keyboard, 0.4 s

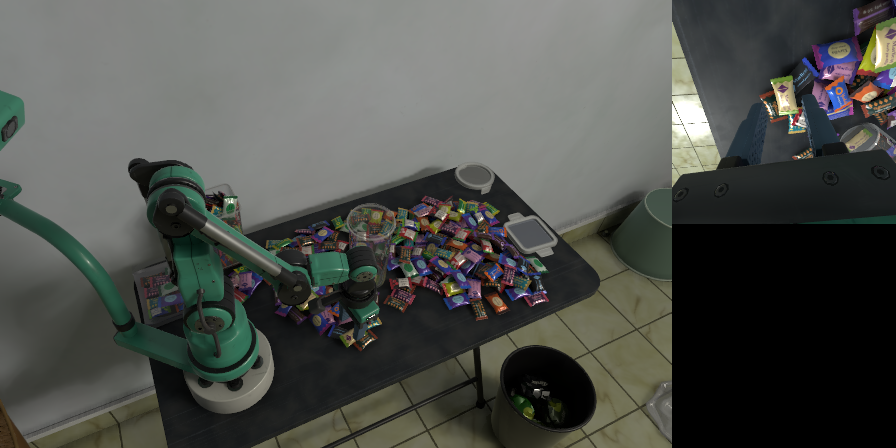R 21 731 469, -6 99 9, -55 -10 83, 31. Camera 795, -1 72 69, 100 1 0

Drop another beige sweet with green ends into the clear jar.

> a6 f37 w1 q1 x5
